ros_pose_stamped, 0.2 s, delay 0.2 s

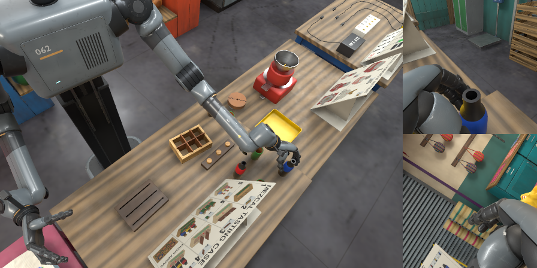R 460 -284 218, 60 79 14, 80 -60 0, 96, tips 17 -13 122, 29 106 123, 6 107 125, -18 107 121. L 704 496 77, 52 -9 -85, -16 -99 0, 52, tips 17 -12 124, 27 -80 125, 6 -81 125, -13 -40 67. Camera 748 -98 979, -35 38 -86, 63 78 8
right_pose: {position: {x: 0.4595, y: -0.2844, z: 0.2178}, orientation: {x: -0.587, y: -0.294, z: -0.676, w: 0.334}}
right_gripper: {position: 0.0960}
right_thumb: {thumb_x: 0.0169, thumb_y: -0.0127, thumb_z: 0.1219}
right_index: {index_x: 0.0291, index_y: 0.1060, index_z: 0.1235}
right_middle: {middle_x: 0.0056, middle_y: 0.1070, middle_z: 0.1246}
right_ring: {ring_x: -0.0180, ring_y: 0.1068, ring_z: 0.1211}
left_pose: {position: {x: 0.7038, y: 0.4959, z: 0.0766}, orientation: {x: 0.958, y: -0.077, z: 0.276, w: 0.023}}
left_gripper: {position: 0.0518}
left_thumb: {thumb_x: 0.0168, thumb_y: -0.0123, thumb_z: 0.1240}
left_index: {index_x: 0.0266, index_y: -0.0805, index_z: 0.1251}
left_middle: {middle_x: 0.0056, middle_y: -0.0807, middle_z: 0.1249}
left_ring: {ring_x: -0.0131, ring_y: -0.0400, ring_z: 0.0667}

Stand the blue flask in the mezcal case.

right_pose: {position: {x: 0.4594, y: -0.2842, z: 0.2179}, orientation: {x: -0.587, y: -0.294, z: -0.676, w: 0.335}}
right_thumb: {thumb_x: 0.0168, thumb_y: -0.0127, thumb_z: 0.1219}
right_index: {index_x: 0.0291, index_y: 0.1059, index_z: 0.1235}
left_pose: {position: {x: 0.7036, y: 0.4960, z: 0.0768}, orientation: {x: 0.958, y: -0.077, z: 0.276, w: 0.023}}
left_gripper: {position: 0.0277}
left_thumb: {thumb_x: 0.0169, thumb_y: -0.0259, thumb_z: 0.1240}
left_index: {index_x: 0.0256, index_y: -0.0684, index_z: 0.1251}
left_middle: {middle_x: 0.0056, middle_y: -0.0676, middle_z: 0.1249}
left_ring: {ring_x: -0.0131, ring_y: -0.0400, ring_z: 0.0668}
